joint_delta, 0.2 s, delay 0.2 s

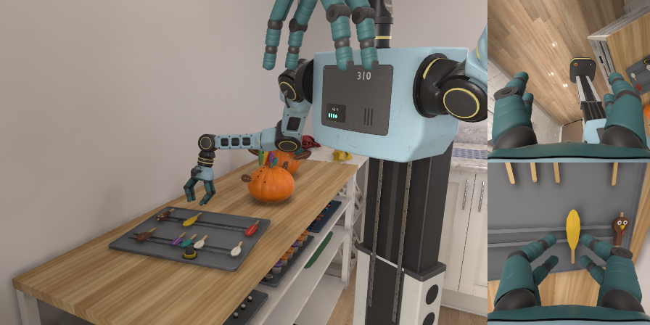R joints -33 34 52 80 57 -76 2, 213 -647 98, 25 0 -97, 60 -79 16, 34, tips 19 -25 131, 19 25 131, -19 25 131, -19 -25 131. L joints 150 39 -126 85 -48 102 -55, 449 237 595, 0 0 -100, 0 -100 0, 112, tips 19 66 131, 19 -66 131, -19 -66 131, -19 66 131. Torso joints 898. Base. Camera 762 583 587, -51 -82 -25, -85 53 -1

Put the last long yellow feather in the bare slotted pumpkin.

R634604310375412462604501i500500500m500499500r500500500 L502502500504501501502500 B500500500
